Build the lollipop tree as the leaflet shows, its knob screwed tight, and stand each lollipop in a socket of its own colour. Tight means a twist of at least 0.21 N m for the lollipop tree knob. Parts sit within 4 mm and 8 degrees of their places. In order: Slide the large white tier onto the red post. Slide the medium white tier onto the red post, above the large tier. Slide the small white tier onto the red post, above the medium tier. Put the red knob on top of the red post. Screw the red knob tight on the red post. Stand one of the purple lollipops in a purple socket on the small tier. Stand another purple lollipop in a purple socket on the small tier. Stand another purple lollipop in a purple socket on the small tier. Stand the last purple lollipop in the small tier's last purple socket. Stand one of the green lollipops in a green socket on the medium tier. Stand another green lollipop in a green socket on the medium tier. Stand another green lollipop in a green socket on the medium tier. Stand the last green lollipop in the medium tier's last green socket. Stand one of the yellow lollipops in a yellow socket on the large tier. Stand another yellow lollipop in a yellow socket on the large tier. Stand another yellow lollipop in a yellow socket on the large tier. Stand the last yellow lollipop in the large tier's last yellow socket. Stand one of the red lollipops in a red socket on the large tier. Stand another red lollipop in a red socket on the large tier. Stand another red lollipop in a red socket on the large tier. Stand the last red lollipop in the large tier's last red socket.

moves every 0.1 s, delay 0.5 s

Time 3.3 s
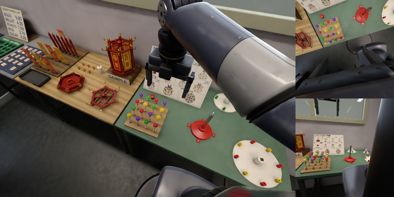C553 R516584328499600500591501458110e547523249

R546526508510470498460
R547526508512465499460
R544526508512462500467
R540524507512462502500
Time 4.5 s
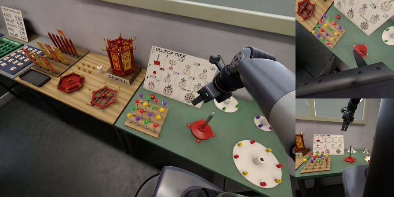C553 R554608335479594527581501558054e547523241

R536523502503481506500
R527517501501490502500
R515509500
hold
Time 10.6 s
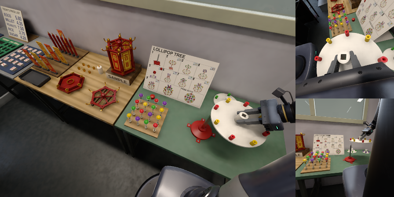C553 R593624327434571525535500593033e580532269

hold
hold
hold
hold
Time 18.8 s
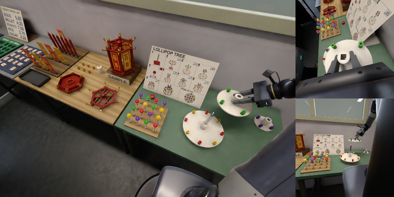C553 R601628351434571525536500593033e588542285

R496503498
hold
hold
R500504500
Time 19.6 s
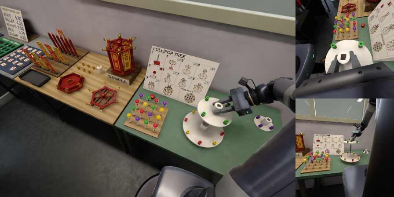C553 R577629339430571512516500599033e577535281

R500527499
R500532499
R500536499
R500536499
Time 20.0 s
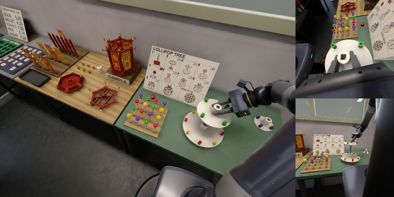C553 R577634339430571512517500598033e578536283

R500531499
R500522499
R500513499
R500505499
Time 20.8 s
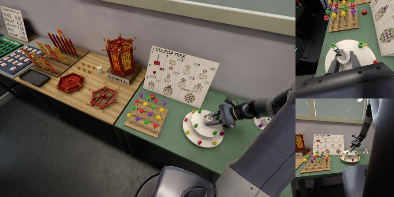C553 R577659339430571512517500598033e588549295

hold
hold
hold
hold
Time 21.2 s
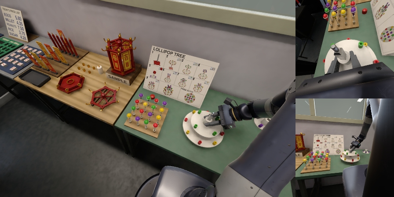C553 R577661339430571512517500598033e588549295

R505494498
R515485496
R525476495500500499500
R531470495499501496500
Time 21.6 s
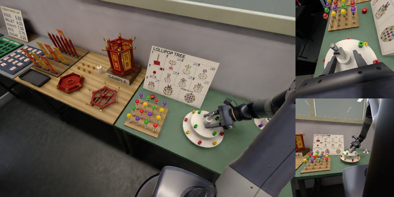C553 R577661339430571512517500598054e589549295

R539469494498503493500
R548470494498504490500
R556480498497505487500
R562495502496506485500
R565509506495507483500
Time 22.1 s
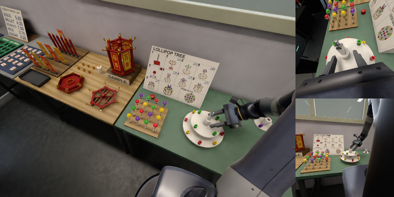C553 R583655338431571512517500598054e589547292

R566517509495507482500
R566521511494508481500
R565522511493508481500
R564522511493507482500
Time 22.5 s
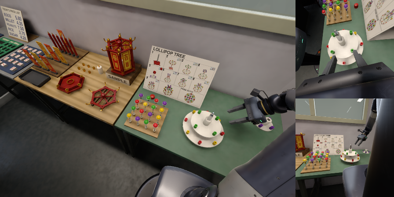C553 R603643337443581514523500597054e590543284

R564523511494507483500
R563523511494506485500
R562522511494505487500
R554521510496504490500
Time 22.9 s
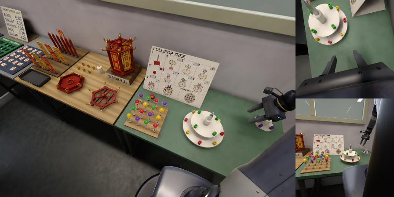C553 R632649340466593512534501594054e597549287

R539519507498502494500
R523513504
R509506502
hold
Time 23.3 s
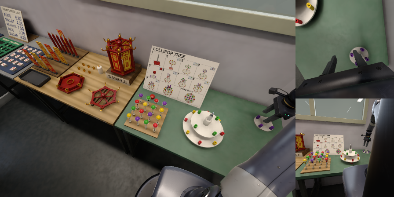C553 R660658345490599504544501590054e607564294

hold
hold
hold
hold
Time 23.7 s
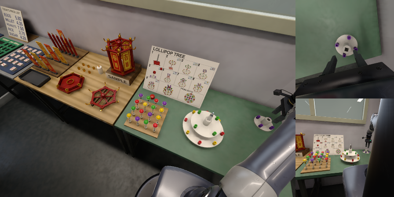C553 R677666348499600500547501588054e615581298

R498499500
hold
hold
hold
R499513501
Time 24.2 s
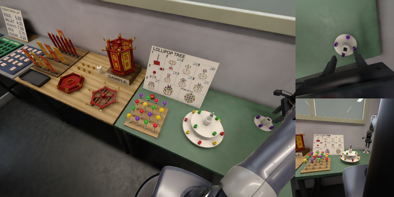C553 R678666348500600500547500588054e615582298

R498526503
R497528503
R498521502
R499515501
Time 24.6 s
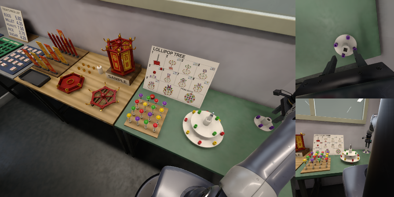C553 R678666349500600500547500588054e615582298

R500510500
R499506499
R499501499
hold
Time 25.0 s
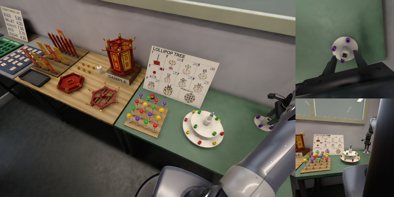C553 R677676350500600500547500588054e616587300

R500498500500500500468
hold
hold
R499500499
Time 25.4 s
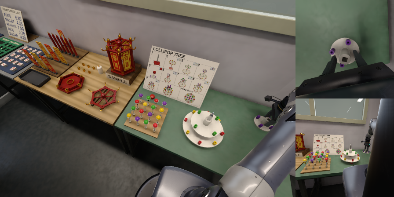C553 R677680350500600500547500588054e616590300

hold
hold
R499497499
R499486499
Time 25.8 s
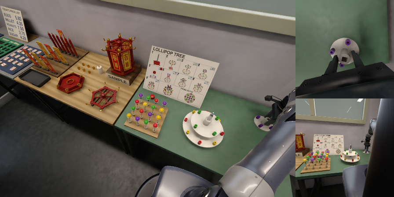C553 R677680350500600500547500588039e616590301

R497472499
R487461497500498500500
R475457495500495500500
R466457494500493500500
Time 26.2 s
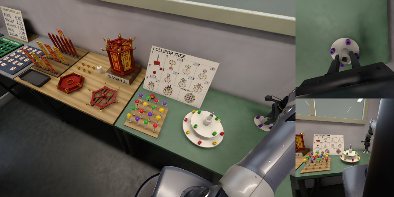C553 R677680350500600500547500588032e616590301

R460460493500493500500
R457463492500492500500
R454465492500491500500
R453467492500490501500
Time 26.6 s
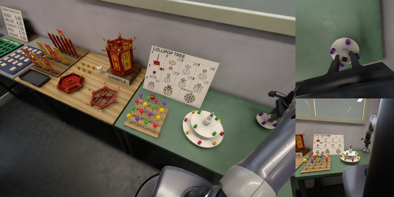C553 R673668349500600500545500589032e614581299

R452469493499490501500
R452472493499490501500
R450473493500489500500
R449474493500489500500
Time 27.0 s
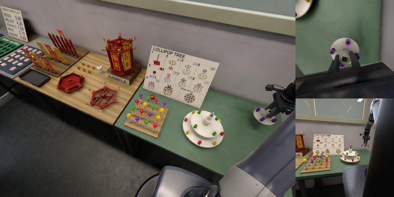C553 R656651346501600500534499594032e602559294

R448476493500490501500
R448479494500491501500
R447481494500491501500
R445484495499491501500
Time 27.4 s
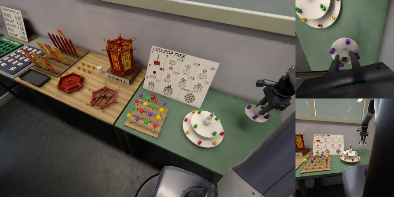C553 R635639343500600500520500598032e587544288

R446487496500492500500
R445492497500493500500
R448498497500495501500
R460506498500497501500
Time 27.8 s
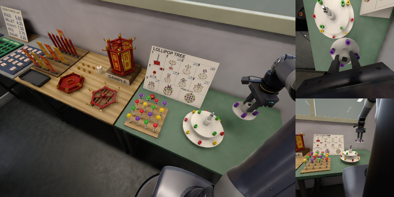C553 R613629341500600500505500600032e572533279

R474510499
R487508500
hold
hold
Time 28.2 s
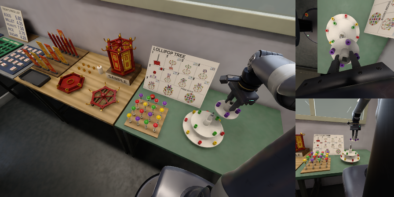C553 R589625339501600500493500600032e560527271

hold
hold
hold
R501499499
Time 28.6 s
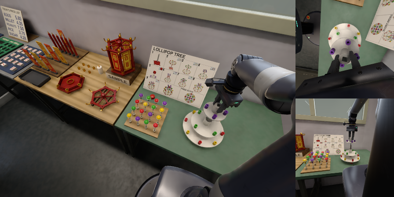C553 R579628339500600500492500600032e556527270

R502499499
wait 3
R499506499500499500500
R499513498
R500519499
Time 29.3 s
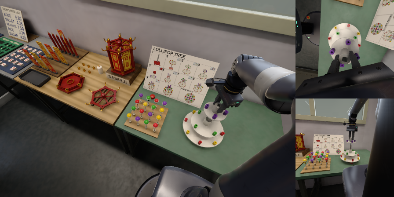C553 R579628339500600500491500600032e557527270

R500522499
R500527499
R500530499
R500525499
R500515499
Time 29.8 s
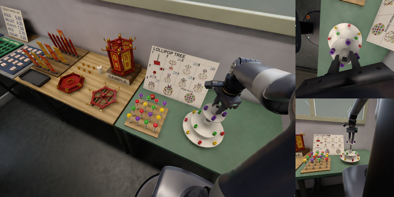C553 R579632339500600500491500600032e557527271

R500506499
hold
hold
R500501499500500500522
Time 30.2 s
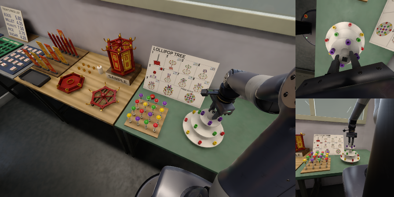C553 R579644339500600500491500600032e559529277

hold
hold
hold
hold
hold
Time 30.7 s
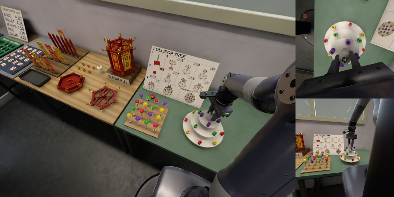C553 R579646339500600500491500600032e560531280

R501491500
R501478500
R497469501500499500500
R492466504500497500500
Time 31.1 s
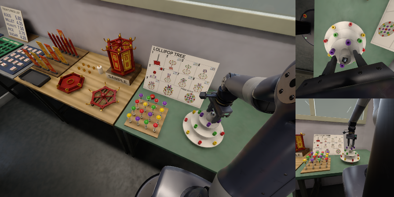C553 R579647339500600500491500600054e560531280

R481474511500494500496
R468485521500492500500
R458498529500489500500
R453509534500487500500
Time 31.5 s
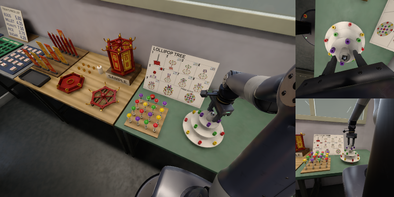C553 R579643339500600500491500600054e559530278

R452518537500485501500
R453523539500483501500
R456526539500482501500
R457528538501481501500
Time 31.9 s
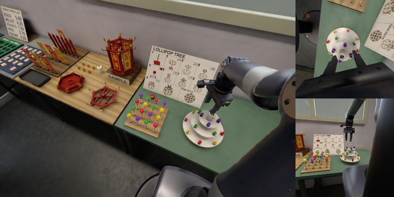C553 R571632344500600500483500599050e555528275

R458530538501481501500
R459532538501482500500
R461533538501483500500
R462534538501484501500
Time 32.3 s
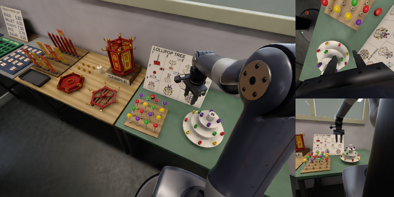C553 R550638360500600499461501592050e549534289

R463537538501486501500
R466538537501488501500
R472536531501491501500
R480533522501495500500
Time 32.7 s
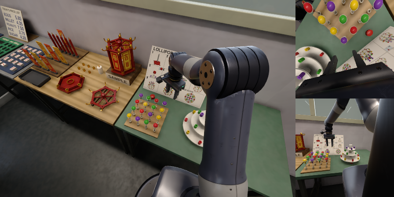C553 R531651377501600499437501578050e541547306

R489522513501498500500
R497510505
hold
R501499499
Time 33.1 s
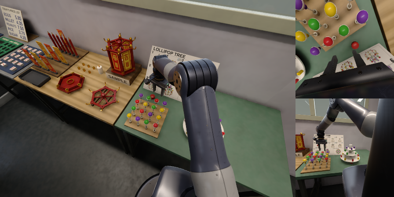C553 R515666393500600499422501563050e532567321

hold
hold
hold
hold
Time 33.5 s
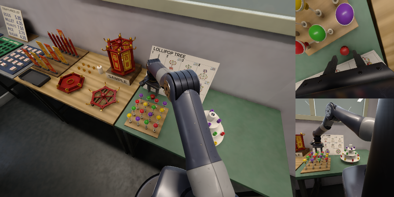C553 R509676400500600500419501559050e528579327

hold
R499512497
R498524496
R499524496
R500515498500500500469
R500507499
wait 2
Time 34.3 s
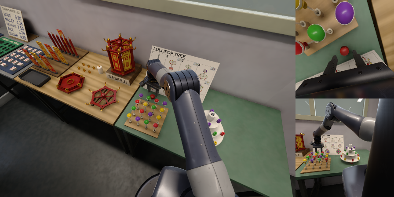C553 R509678400500600500419500559050e528580327

hold
hold
R501496499
R501485499
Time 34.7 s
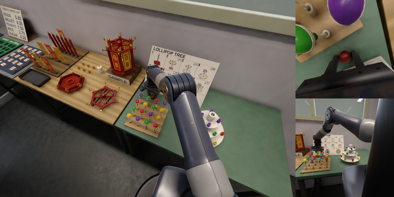C553 R508686399500600500419500559041e527585329

R503472497
R511461491
R520456484500499500500
R528455477
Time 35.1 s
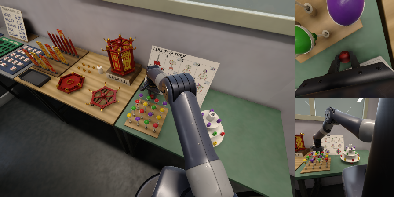C553 R508686399500600500419500559031e527585329

R533458472499499500500
R537461469499498500500
R539464468500498500500
R540467467500498500500
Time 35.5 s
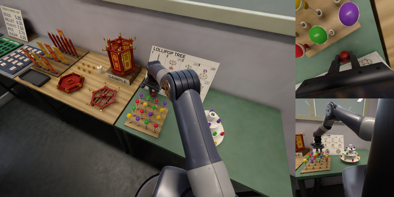C553 R510676397500600500419500559031e529576326

R540469465
R541472465499499500500
R542474464499498500500
R543477462
